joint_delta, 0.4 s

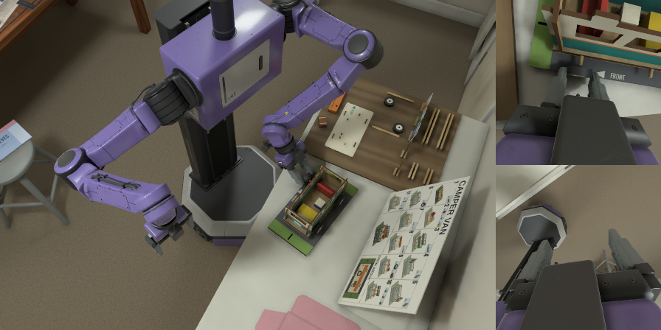R joints 135 109 67 124 -26 -152 82, 330 -460 231, 0 0 -100, 0 -100 0, 94. L joints 104 3 54 121 -101 -90 162, 391 -2 34, 59 6 -81, 10 -99 0, 38. Torso joints 740. Base. Camera 765 -580 1298, -37 33 -87, 70 71 -3

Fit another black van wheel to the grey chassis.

L496503500492498511487491 B500500500
